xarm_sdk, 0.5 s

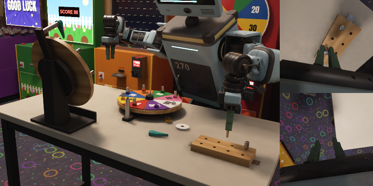R 302 -445 1005, 0 0 -100, 94 33 0, 34. L 483 477 927, 1 1 -100, 85 52 1, 12. Base. Camera 1312 956 1304, -64 -71 -29, -75 66 3
right.set_servo_cartesian([301.8, -444.5, 1005.4, 179.9, 0.0, 109.3])
right.set_gripper_position(262)
left.set_servo_cartesian([482.6, 476.5, 927.5, 179.2, 0.1, 121.6])
left.set_gripper_position(96)
base.move(0.0, 0.0, 0.0)

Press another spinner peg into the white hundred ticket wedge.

right.set_servo_cartesian([301.7, -444.7, 1005.1, 179.9, 0.0, 109.2])
left.set_servo_cartesian([440.4, 337.6, 942.5, 179.7, -0.3, 119.3])
left.set_gripper_position(0)
base.move(0.0, -0.2, 0.0)
